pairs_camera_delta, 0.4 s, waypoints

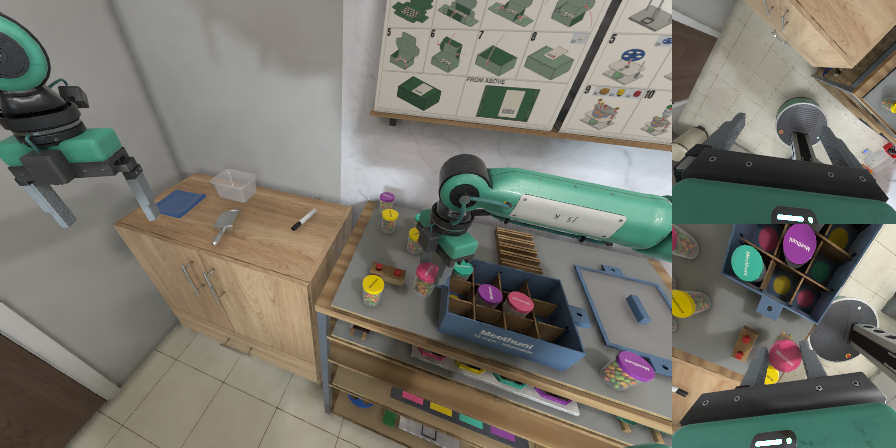R 201 94 552, 1 77 64, 29 61 -73, 45. L -342 -15 400, 0 77 64, 99 -9 10, 110. Base. Camera 577, 0 -77 -64

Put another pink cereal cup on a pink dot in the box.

R: position x=+69 y=+12 z=-36 rotation rx=-0.4 ry=-5.5 rz=-4.4 grip=-3 | L: position x=+1 y=+0 z=-1 rotation rx=+0.0 ry=-0.1 rz=+0.1 | base forward=+0 left=+0 turn_left=+0.0
